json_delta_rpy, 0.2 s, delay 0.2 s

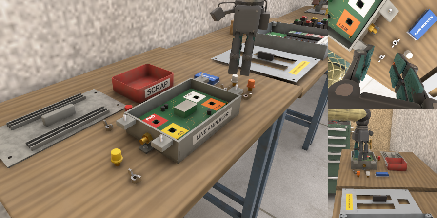R 615 -386 102, 0 0 -100, 20 -98 0, 46. Camera 466 253 352, 44 -73 -52, -86 -51 -1

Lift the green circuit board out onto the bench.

{"arm": {"position": {"x": 17.7, "y": 45.0, "z": -0.4}, "rotation": {"roll": 0.0, "pitch": -0.2, "yaw": 16.6}}}
